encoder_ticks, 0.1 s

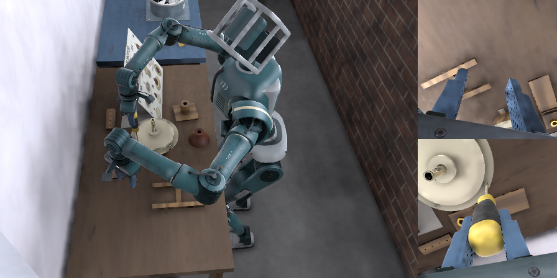R joints 113 -7 -103 63 -63 87 72, 469 98 265, 0 1 -100, 9 100 1, 29. L joints 111 66 -96 92 -80 103 81, 456 391 281, 0 -1 -100, 81 -58 1, 46. Torso joints 350. Base. Camera 221 1126 1371, -3 -64 -76, -100 1 3
3331,1971,878,2767,1336,3033,2862,29,3316,2798,959,3090,1133,3223,2969,46,350,0,0,2048

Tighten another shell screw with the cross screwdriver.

3311,1974,913,2769,1297,3052,2557,0,3315,2798,959,3090,1133,3223,2969,46,350,0,0,2048
